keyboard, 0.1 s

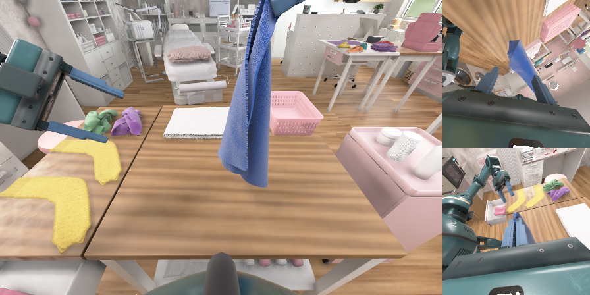R 80 4 304, -87 50 2, 2 -1 100, 3. L -192 150 264, 81 55 20, 28 -66 70, 70. Base. Head 0 40. Camera 1279, 0 64 77, 100 0 0

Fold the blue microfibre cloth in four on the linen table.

R> x3
